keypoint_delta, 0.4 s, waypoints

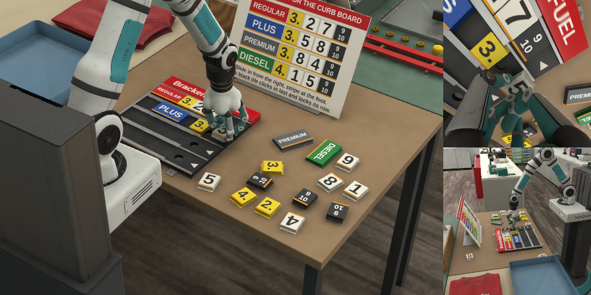R 5 1229 1589, 4 100 7, 81 1 -59, 43, tips 0 -26 147, -20 7 93, 17 26 148, -17 26 148, 13 4 121. Base. Camera 1280, 0 63 78, 100 0 0

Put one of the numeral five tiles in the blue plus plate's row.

R498512503513502488489500505t500522488i500500501m495482493r506482493l502500498
